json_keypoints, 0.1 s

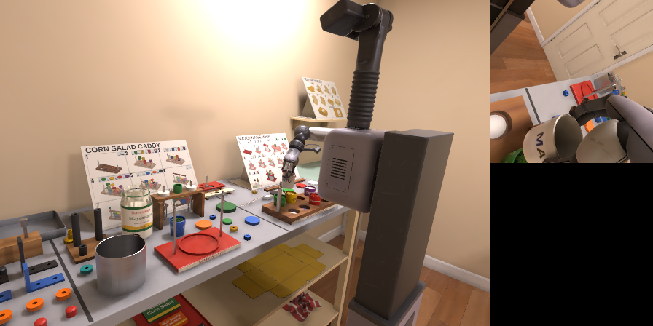R 369 -135 1015, 8 10 -99, -35 93 7, 46, tips 13 9 104, 20 68 105, 5 68 105, -8 36 47. Base. Camera -300 753 1317, 71 -67 -23, -68 -73 6
{"arm": {"points": [359.0, -147.0, 1134.4, 380.3, -165.9, 1013.2, 357.2, -104.1, 1017.6], "thumb": [13.0, 9.5, 104.4], "index": [20.0, 68.3, 105.1], "middle": [5.0, 68.1, 105.3], "ring": [-8.4, 35.7, 46.5]}, "base": [0.0, 0.0, 0.000]}

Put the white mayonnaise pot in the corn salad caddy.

{"arm": {"points": [321.2, -144.4, 1119.8, 341.3, -153.0, 999.1, 314.7, -109.1, 1002.4], "thumb": [13.7, 23.6, 102.5], "index": [19.1, 60.7, 104.5], "middle": [5.0, 59.6, 103.9], "ring": [-8.4, 35.2, 46.9]}}
